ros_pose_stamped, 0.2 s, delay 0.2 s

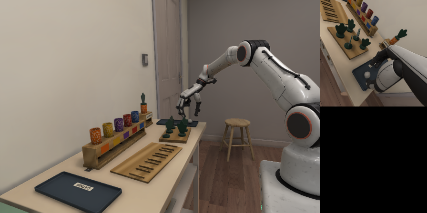R 566 -465 829, 0 0 -100, 83 56 0, 59, tips 21 26 176, 34 107 178, 9 107 178, -14 57 94, -30 55 84. Base. Camera 227 621 1103, 44 -88 -19, -90 -44 -4
pose: {position: {x: 0.5658, y: -0.4649, z: 0.8285}, orientation: {x: -0.467, y: -0.884, z: -0.002, w: 0.001}}
gripper: {position: 0.0593}
thumb: {thumb_x: 0.0213, thumb_y: 0.0262, thumb_z: 0.1765}
index: {index_x: 0.0335, index_y: 0.1066, index_z: 0.1782}
middle: {middle_x: 0.0088, middle_y: 0.1070, middle_z: 0.1779}
ring: {ring_x: -0.0138, ring_y: 0.0570, ring_z: 0.0937}
little: {little_x: -0.0302, little_y: 0.0555, little_z: 0.0843}
base: {forward: 0.0000, left: 0.0000, turn_left: 0.000}

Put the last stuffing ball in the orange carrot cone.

pose: {position: {x: 0.5654, y: -0.4641, z: 0.7930}, orientation: {x: -0.467, y: -0.884, z: 0.002, w: 0.002}}
gripper: {position: 0.0305}
thumb: {thumb_x: 0.0214, thumb_y: 0.0411, thumb_z: 0.1765}
index: {index_x: 0.0336, index_y: 0.0900, index_z: 0.1783}
middle: {middle_x: 0.0088, middle_y: 0.0915, middle_z: 0.1779}
ring: {ring_x: -0.0138, ring_y: 0.0570, ring_z: 0.0938}
little: {little_x: -0.0299, little_y: 0.0556, little_z: 0.0843}
